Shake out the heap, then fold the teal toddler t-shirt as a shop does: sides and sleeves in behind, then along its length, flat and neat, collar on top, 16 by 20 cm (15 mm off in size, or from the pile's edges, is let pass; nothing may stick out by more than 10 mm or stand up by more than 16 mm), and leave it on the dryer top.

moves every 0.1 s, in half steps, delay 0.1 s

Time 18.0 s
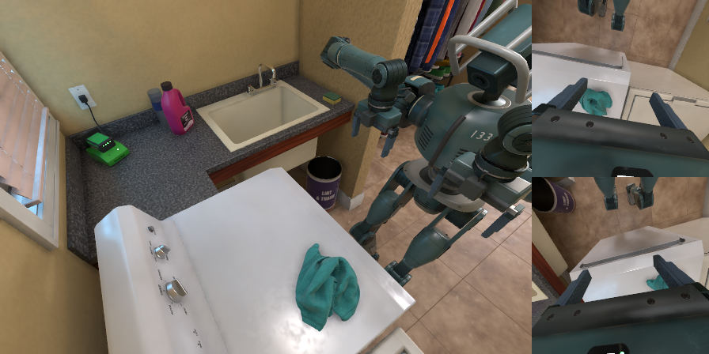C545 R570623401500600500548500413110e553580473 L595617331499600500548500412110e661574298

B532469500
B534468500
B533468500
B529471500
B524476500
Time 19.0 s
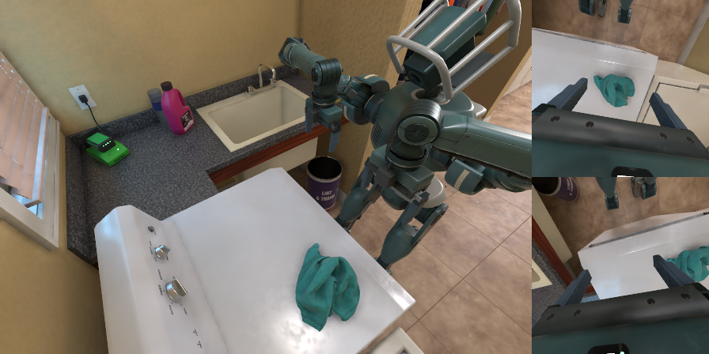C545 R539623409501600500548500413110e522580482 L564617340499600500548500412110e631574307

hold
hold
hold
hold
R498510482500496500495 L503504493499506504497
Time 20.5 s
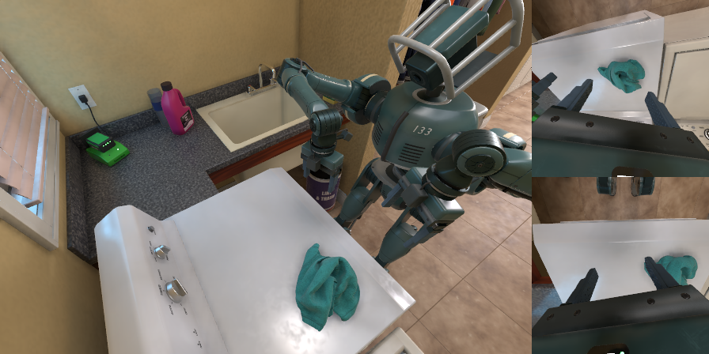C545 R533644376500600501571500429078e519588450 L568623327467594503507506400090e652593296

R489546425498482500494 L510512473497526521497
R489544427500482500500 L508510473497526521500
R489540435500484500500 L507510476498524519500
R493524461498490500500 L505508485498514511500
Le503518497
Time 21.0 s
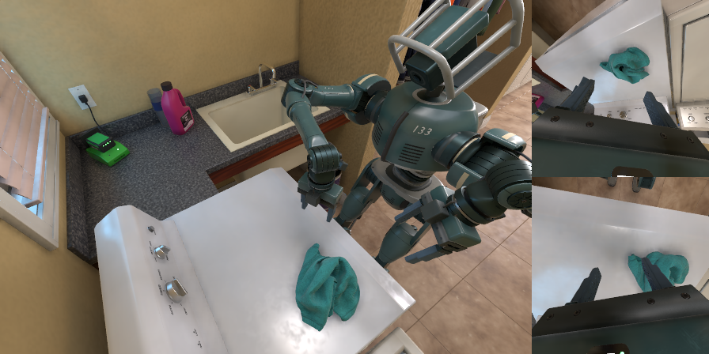C545 R531654359501600501580500441072e521597433 L570625320452587510485503401087e663605295

Le490518494
Le488520492
R500500500 Le492518494
Le493514495
Le488518494
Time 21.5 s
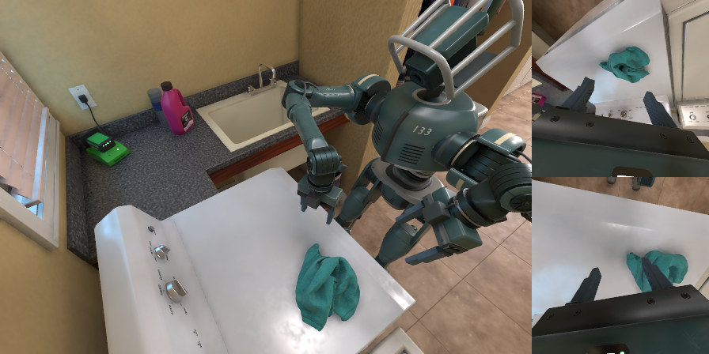C545 R530654359500600500580500441072e521597434 L570625320452587510485503401087e661609293

Le488518494
L500500500e487518495
Le488520494
R500500498500500500495 L500500500500500500496e488522494
R496510484500496500500 L501502496499506504500e504518499
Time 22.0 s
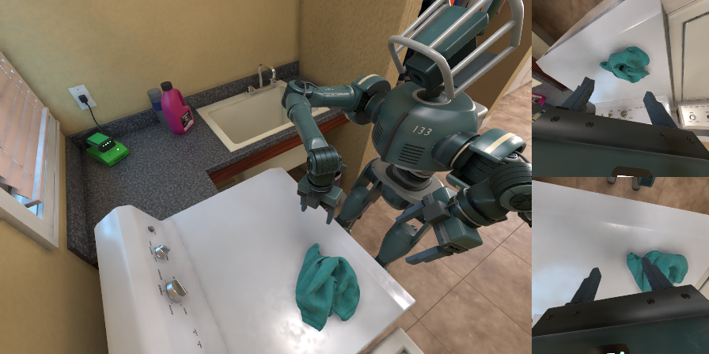C545 R530654359500600500580500441067e521597434 L570625321452587510485503401083e657615292

R493524463500490500495 L505506487498514511497e521528501
R494526458500490502500 L504504489496518511500
R498518472500494502500e512508479 L498502498495514505500e470554495
R497510486500496500500e509502486 L498500500497508505500e442582491
R495508489500496500500 L503506493503502503500e440602497
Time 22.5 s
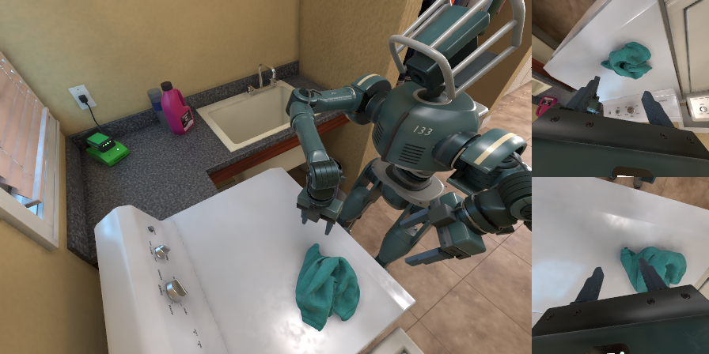C545 R529659352500600500584500446062e525600426 L570626319448584513474499404080e655625291

R497506486 L506504488503502503500e433598505
R499506488500498500500 L503500493501502504500e423582512
R498508490500496500500 L501502496e420574516
R498506492 L501504496500500502500e444550515
L502502498e477520507
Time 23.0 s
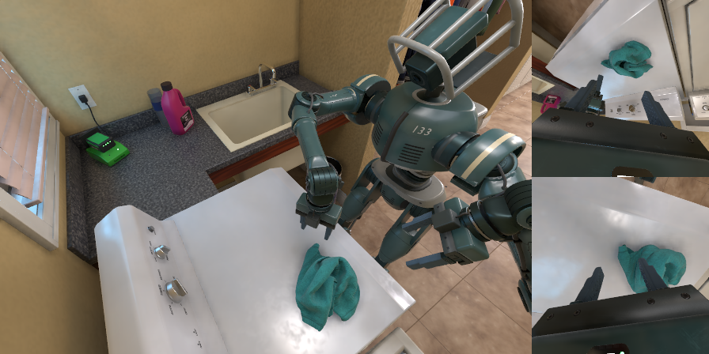C545 R528661348500600500586500448062e526602423 L571627317445582516473500404080e637646294

hold
hold
R502518500500500500497
R506536499500500500494
R512550497
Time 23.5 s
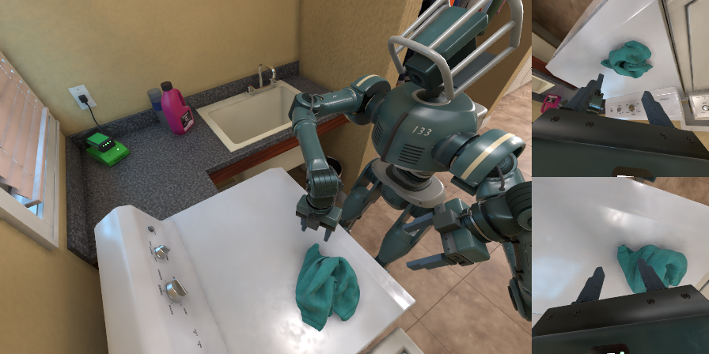C545 R529665348500600500586500448056e526604423 L571627317445582516473500404080e636647294

R512554497
R510550498
R508542498498500498500
R506524499
R500508500500502500497
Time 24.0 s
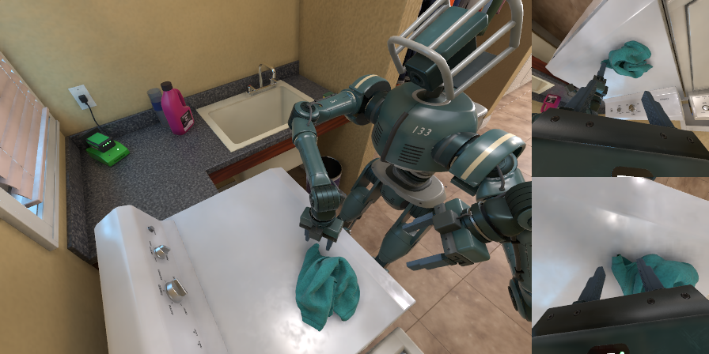C545 R532676348500600499586499448056e525609422 L571627317445582516473500404080e637647294

hold
hold
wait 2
R500502500
R500504500
R500508500
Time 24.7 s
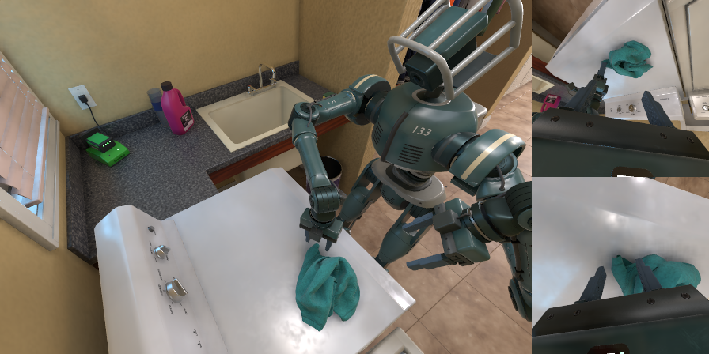C545 R531677348500600500585500448053e525610422 L571627317445582516473500404080e637647294

R500510500
R500510500
R500510500
R500512500
R500512500
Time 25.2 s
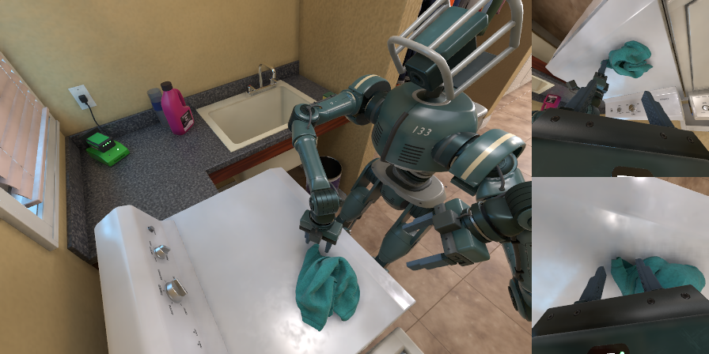C545 R531680348500600500585500448053e525611421 L571627317445582516473500404080e637647294

R500510500
R500510500
R500512500
R500512500
R500512500
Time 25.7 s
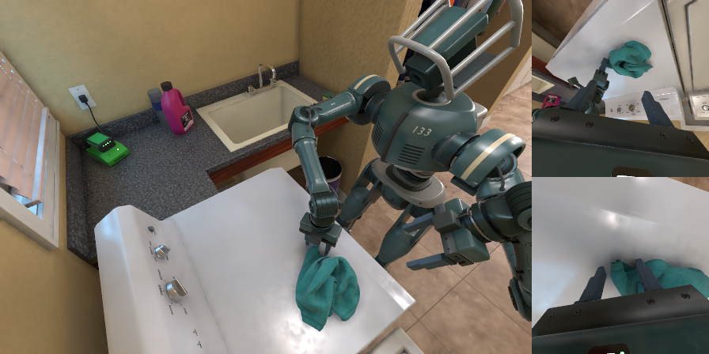C545 R531683348500600500585500448053e525613421 L571627317445582516473500404080e637647294

R500512500
R500512500
R500510500
R500510500
R500510500
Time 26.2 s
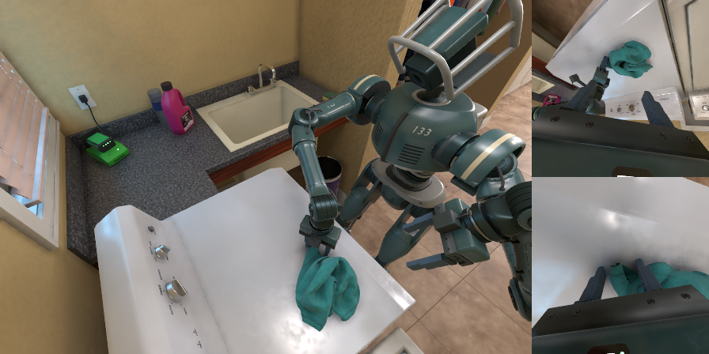C545 R531686348500600500585500448053e525614421 L571627317445582516473500404080e637647294

R500510500
hold
R500504500
hold
hold
R500500500
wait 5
R502500500500500500490
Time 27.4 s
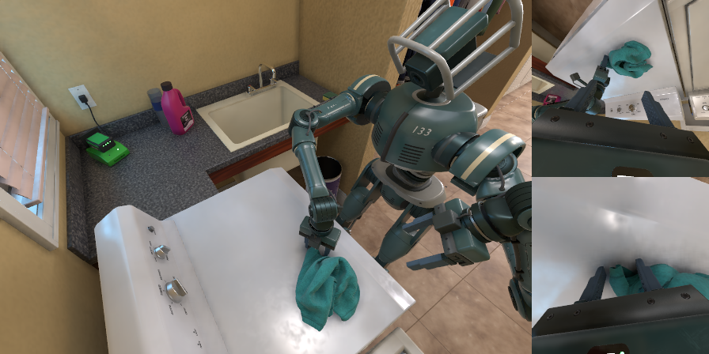C545 R531687348500600500585500448053e525615421 L571627317445582516473500404080e637647294

hold
hold
hold
R500500500500498500489
hold
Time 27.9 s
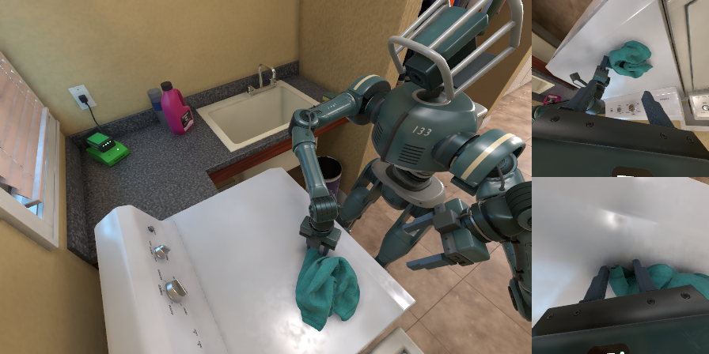C545 R532687348500600500586500448034e525615421 L571627317445582516473500404080e637647294

R500500500500500500500
hold
R500500500500500500490
hold
R500500500500500500497
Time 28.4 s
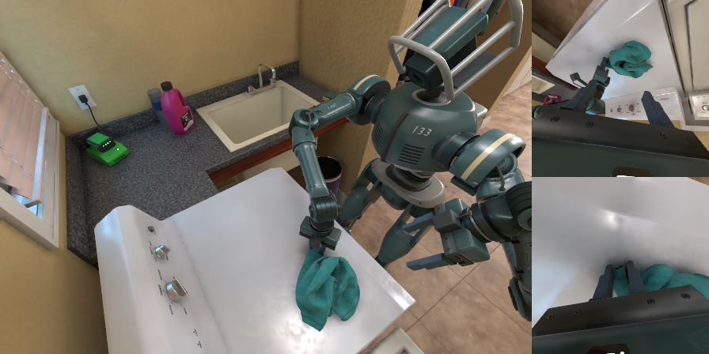C545 R532687348500600500586500448022e525615421 L571627317445582516473500404080e637647294

hold
hold
hold
R500500500500500500490
hold
hold
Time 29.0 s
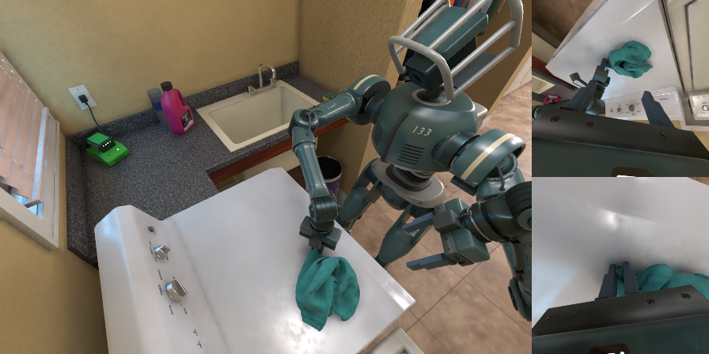C545 R532687348500600500586500448010e525615421 L571627317445582516473500404080e637647294

hold
R500500500500500500495
R500500500500500500495
hold
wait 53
R499468494498500500500
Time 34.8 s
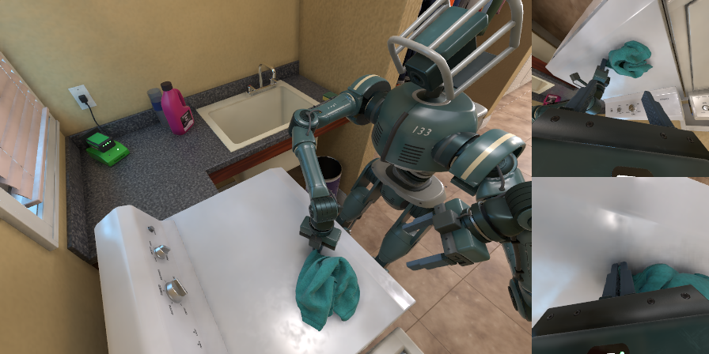C545 R532687348500600500586500448003e525615421 L571627317445582516473500404080e637647294

R500438490497500503500
R500424490495500503500
R500424490495500503500
R496424491495500503500
R498424492495500503500
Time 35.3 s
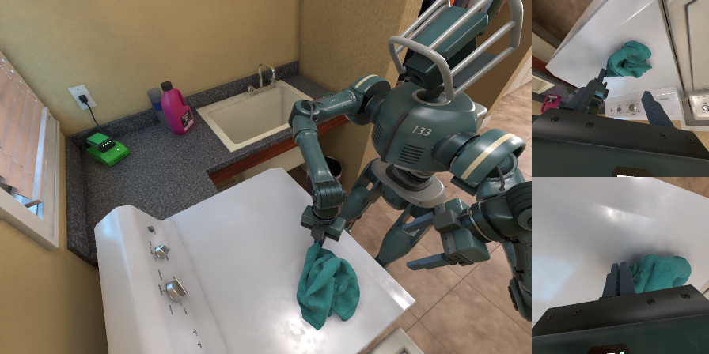C545 R531668345497600495586500448003e526605422 L571627317445582516473500404080e637647294

R496424493495500503500
R496426493493500504500
R497426495493500506500
R497426497491502506500
R495424497491502506500
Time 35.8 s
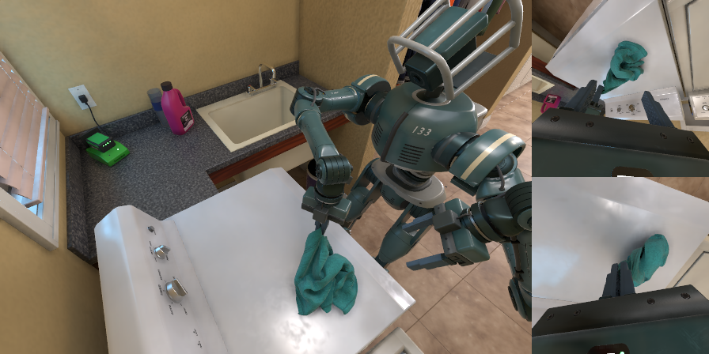C545 R530647343493599489585500448003e528596424 L571627317445582516473500404080e637647294

R491422498489500507500
R489420498487500507500e508456519
R488418503488502509500
R489414505486502509500
R487414505484502510500
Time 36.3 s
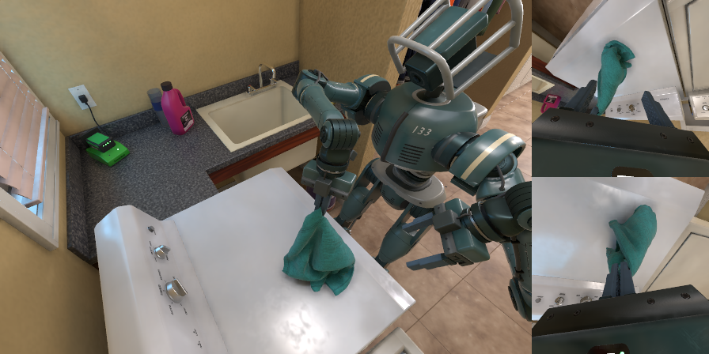C545 R528625343485596477585500447003e530585430 L571627317445582516473500404080e637647294

R483414506482502512500
R483412508482502512500
R482410510482502512500
R482412510480504513500
R482414510480504513500
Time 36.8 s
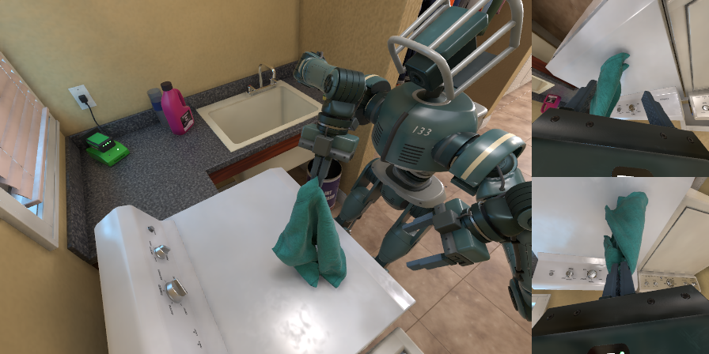C545 R523601346474589462583501445003e531575438 L571627317445582516473500404080e637647294

R482414512480502513500
R480414513480502513500
R482416512480502513500
R482420512480502513500
R484424512482502512500e512476526
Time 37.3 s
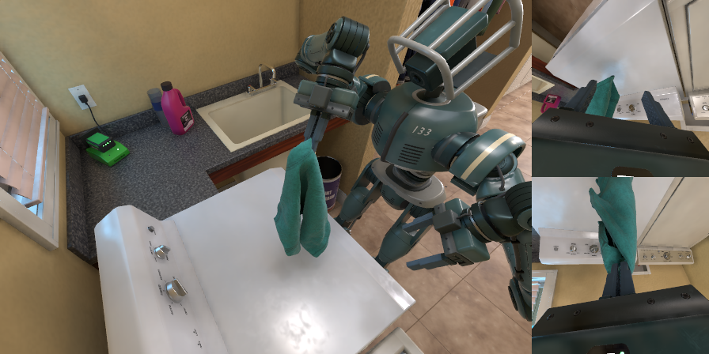C545 R518579349463577448582501443003e534569445 L571627317445582516473500404080e637647294

R485428514484502510500e514478524
R487430513484502510500
R488436511484502510500
R488442509486502509500
R490446509488502509500
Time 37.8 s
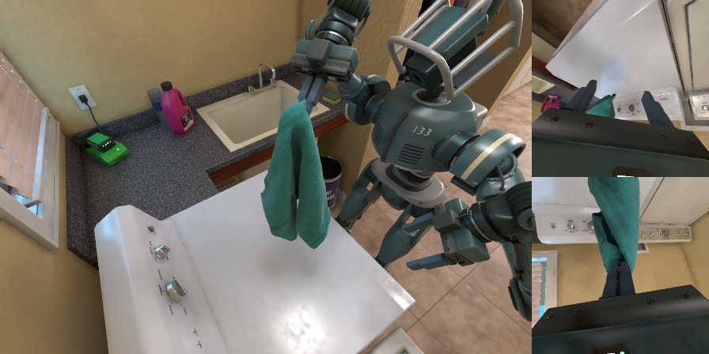C545 R515560352455565438581500442003e537564450 L571627317445582516473500404080e637647294

R494452508489502507500
R495458507491502506500
R495464505493500506500
R497470503495500505500
R497476503495500503500
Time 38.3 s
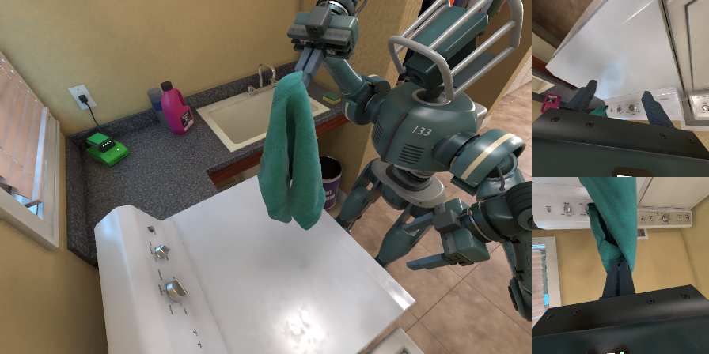C545 R513549354451557434581500441003e539562451 L571627317445582516473500404080e637647294

R498486502
R498494502
hold
hold
hold
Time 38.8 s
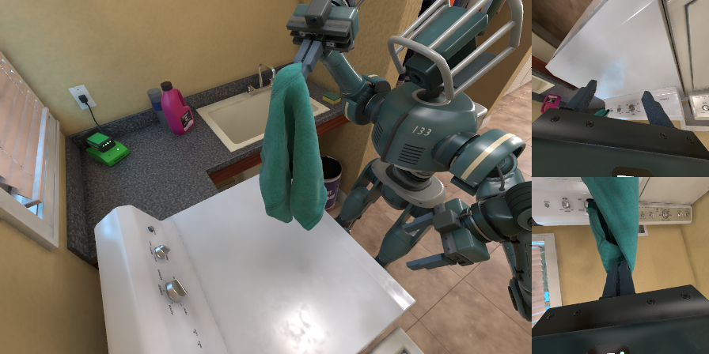C545 R513548354451556433581500441003e539562451 L571627317445582516473500404080e637647294

hold
hold
hold
hold
hold
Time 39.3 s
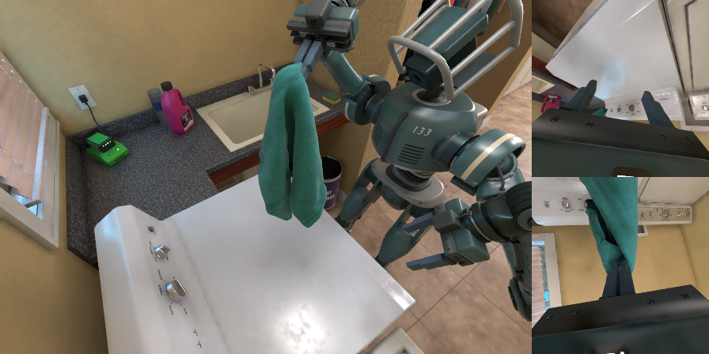C545 R513548354451556433581500441003e539562451 L571627317445582516473500404080e637647294

hold
hold
hold
hold
R500510500
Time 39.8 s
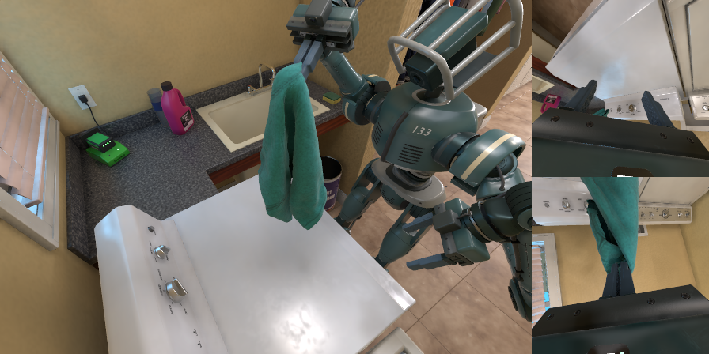C545 R513548354451556433581500441003e539562451 L571627317445582516473500404080e637647294

R500560498
R500618498
R498646500
R500612502e467528534
R502550500
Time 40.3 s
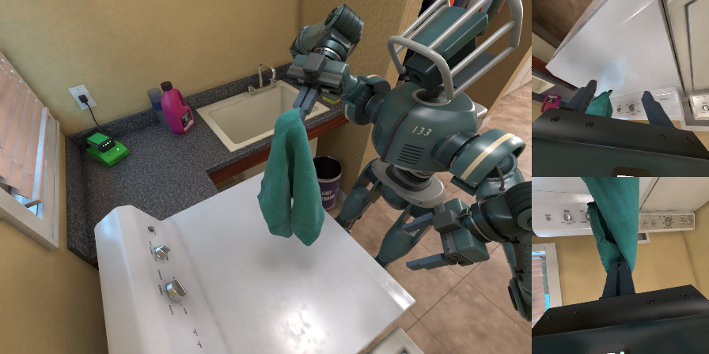C545 R513574354451556433581500441003e529570461 L571627317445582516473500404080e637647294

R504470499
R500400500
R502358500
R504368501
R502426502
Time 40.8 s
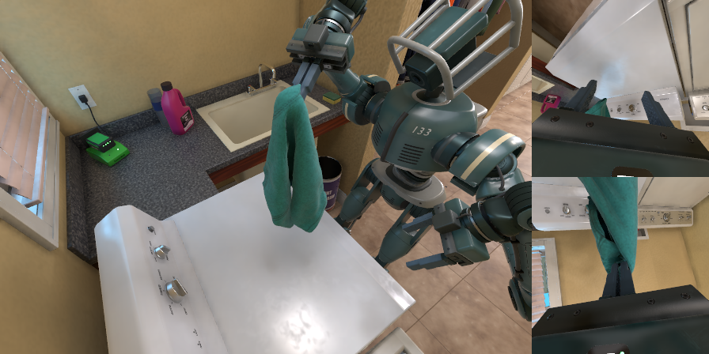C545 R513550354452556433581500441003e538563452 L571627317445582515473500404080e636647294

R498496500
R496574499
R496626499
R498650500e448540551
R500618500
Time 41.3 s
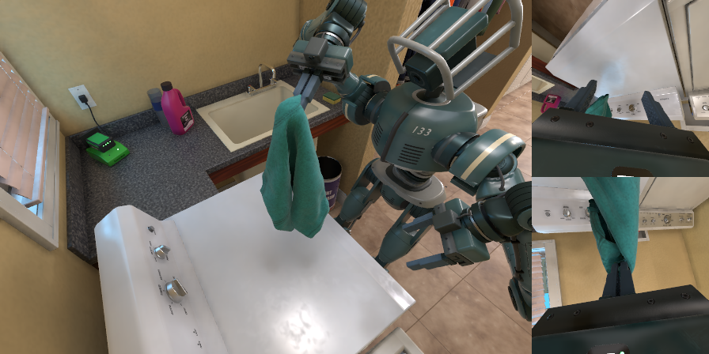C545 R513570354451556433581500441003e530568460 L571627317445582516473500404080e637647294

R502556502
R502476500
R500400500
R502354500
R504366501
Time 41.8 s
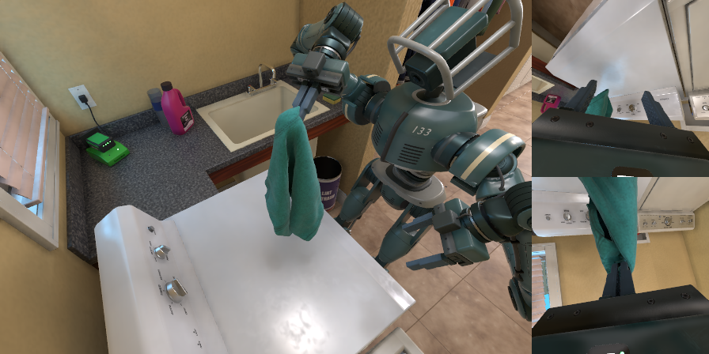C545 R513559354451556433581500441003e534565456 L571627317445582516473500404080e637647294

R504428501
R498504500
R494584499
R496638499
R500654500e453540546
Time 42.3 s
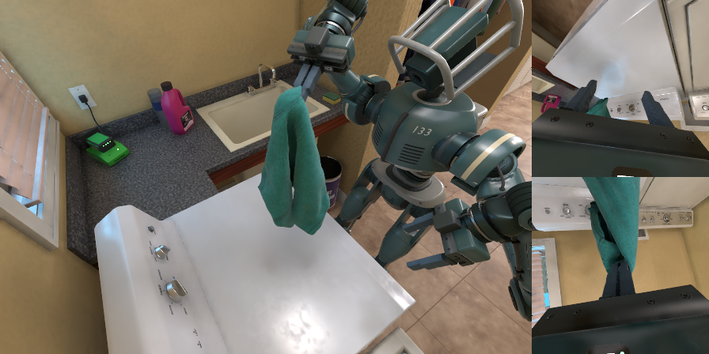C545 R513566354451556433581500441003e531568458 L571627317445582516473500404080e637647294

R502606502
R502542502
R502516500500500500500
R500524498
R500522500
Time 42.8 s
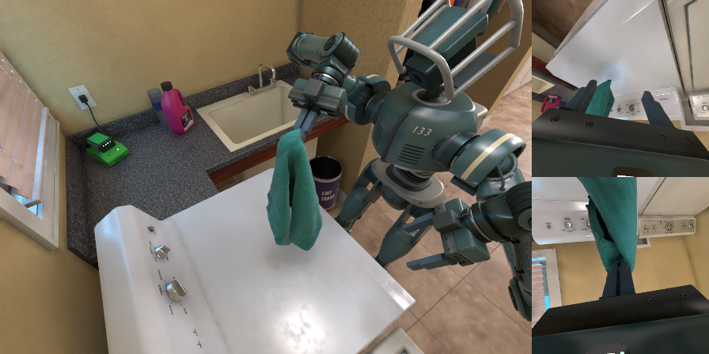C545 R513583354451556433581500441003e527572462 L571627317445582516473500404080e637647294

hold
hold
hold
hold
hold
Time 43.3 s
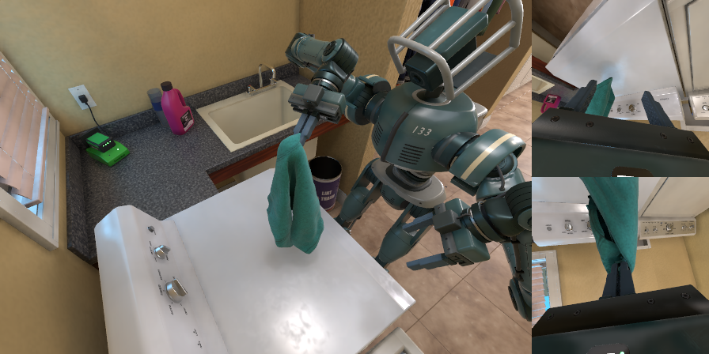C545 R513584354451556433581500441003e527572463 L571627317445582516473500404080e637647294

R500500500
hold
hold
hold
hold
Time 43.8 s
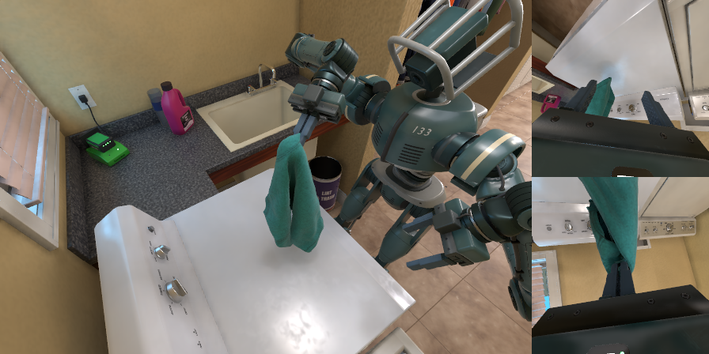C545 R513584354451556433581500441003e527572463 L571627317445582516473500404080e637647294

hold
hold
hold
hold
hold
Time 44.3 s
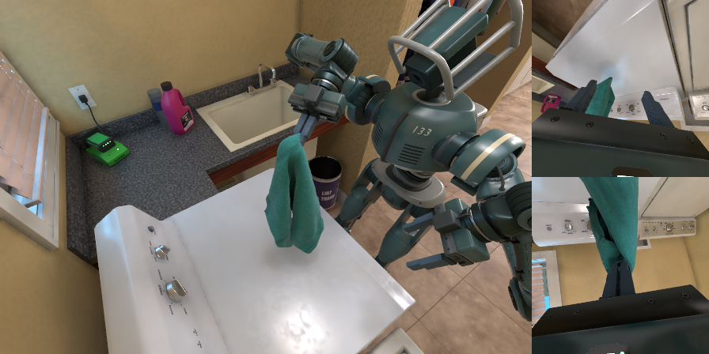C545 R513584354451556433581500441003e527572463 L571627317445582516473500404080e637647294

hold
R500486500 L494504499512492499500e514496499
R500472500 L489508496524482497497e528494496
R502466500 L487510497528480496500e534494496
R500466500 L487510497528480498500e534492498
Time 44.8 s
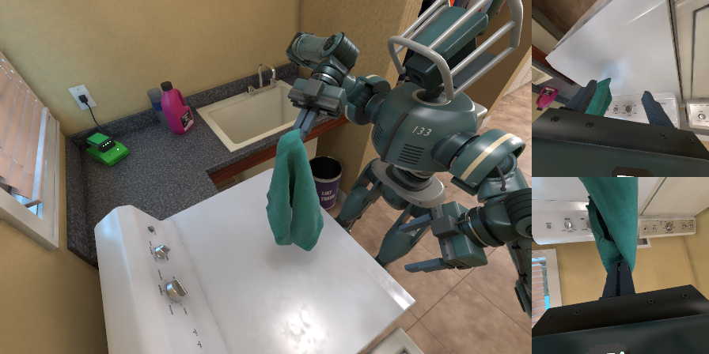C545 R513579354451556433581500441003e528571462 L569628317445581521482514403077e641645294

R500466500 L485508497528480498500e536492498
R500468500 L485508499528480498500e528488498
R500468500 L485508499528478498500e516496500
R500470500 L485508499528478498500
R500470500 L485508499528480498500
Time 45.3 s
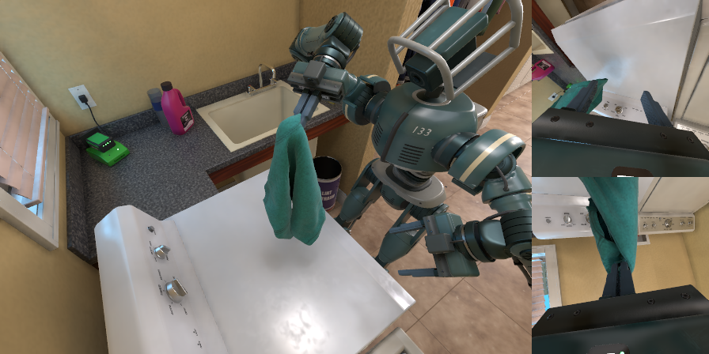C545 R513571354451556433581500441003e531568460 L565631316442575531502540408077e647645294

R500472500 L484508500528480498497
R500474500 L484508500528480498500
R500476500 L484506500528480498500
R500476500 L482506500528480496500
R500478502 L482508500528480496500
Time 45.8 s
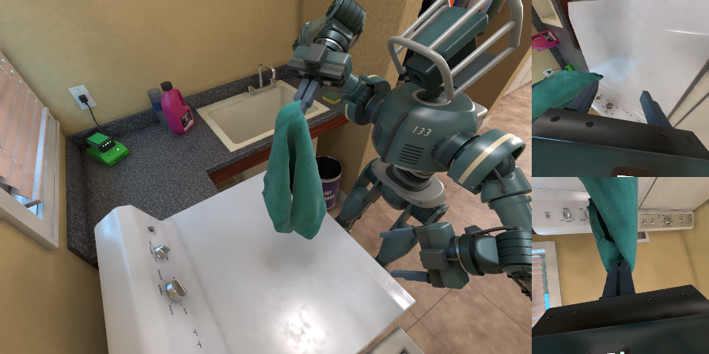C545 R513564354451556433581500441003e533566458 L560632316438568539520562424074e648649295

R500482502 L482508500528480498500
R500484500 L484506500528480498500
R500486498 L484506500528480498497
R500490500 L482506500528480498500
R500492500 L482506500528480496500
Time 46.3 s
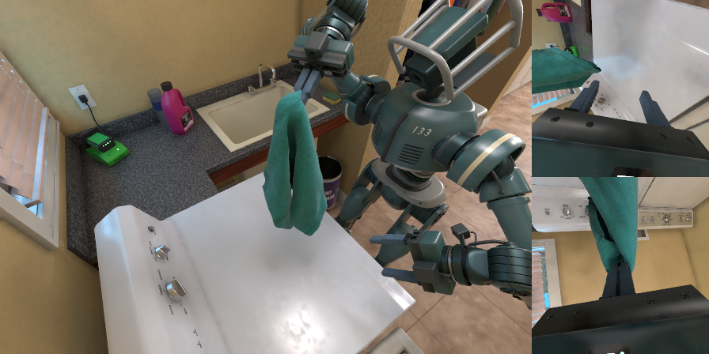C545 R513559354451556433581500441003e534565457 L556634316432558544534579448071e648653297

L482506500528480496500
R500498500 L482508500528480498500
L482508500528480498497
L484506502529486491500
L484506502530492487500
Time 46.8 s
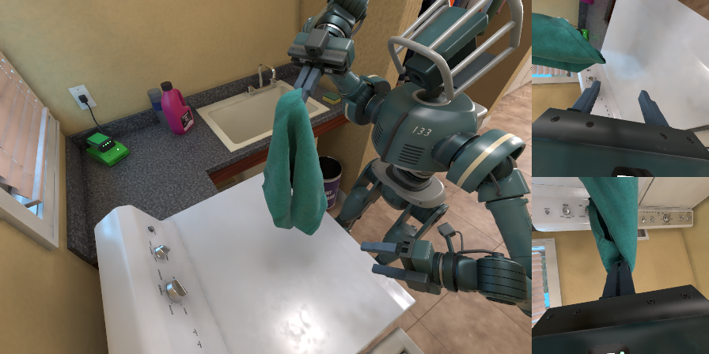C545 R513559354451556433581500441003e534565456 L551636316427550547545587478068e648657299

R498500500 L484508504530496487500
L484508504532496487497
L483506506531496485500
L483506506531496485500
L483506506532496487500
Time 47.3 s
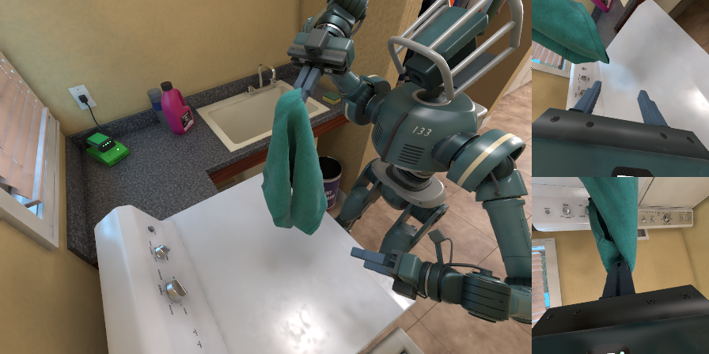C545 R513559354451556433581500441003e534565456 L546638317431544558557582505065e643659300

L481506506530496487497
L481506506530496487500
L481506508531496485500
L481506508531496485500
L481506506532496487496
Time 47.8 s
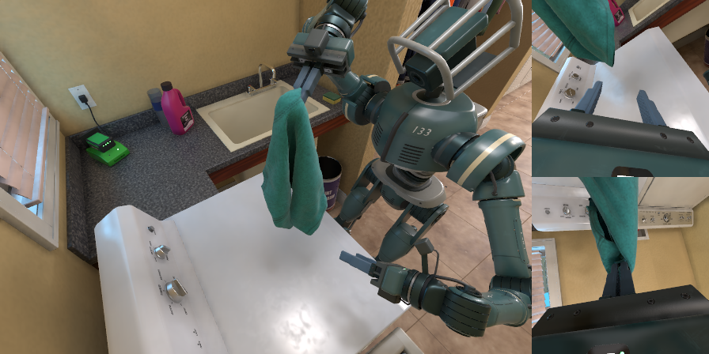C545 R513559354451556433581500441003e534565456 L541640319435535567567568529062e637661301

L479506509532496487500
L479506509531496485500
L479504509530496487500
L478504509530496487497
L478504511532496487500
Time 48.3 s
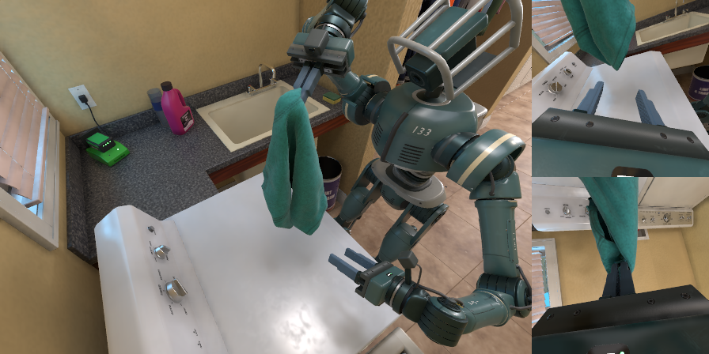C545 R513559354451556433581500441003e534565456 L535641322436523574573547549055e633664304

L478504509531496485500
L478504509531496485500
L478504509532496487497
L478504511532496487500
L478504509529496485500
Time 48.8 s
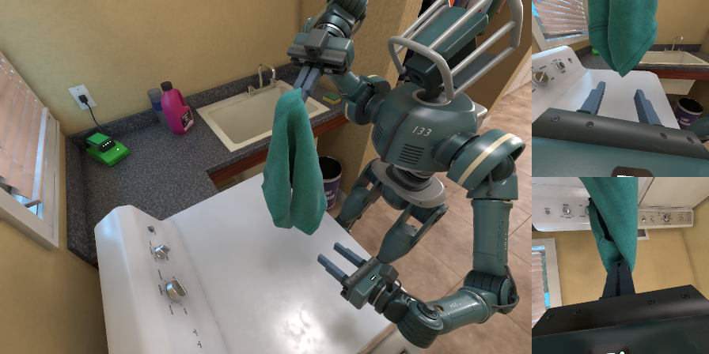C545 R513559354451556433581500441003e534565456 L529642325436509576576519562052e629668307

L478504509529496485500
L479504509530496487500e486518520
L487504507519498492500
L494500501505498497497
L500498498500500500497
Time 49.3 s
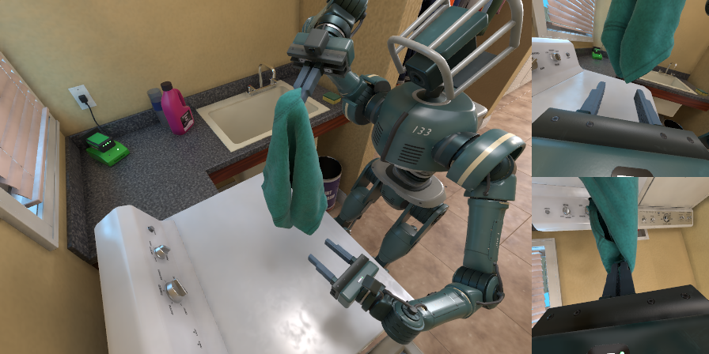C545 R513559354451556433581500441003e534565456 L525643326435500576576499565049e626671310

L500500500
hold
L500500500
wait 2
R500482500 L493496504510508506503
R500466500 L483492508519516512500
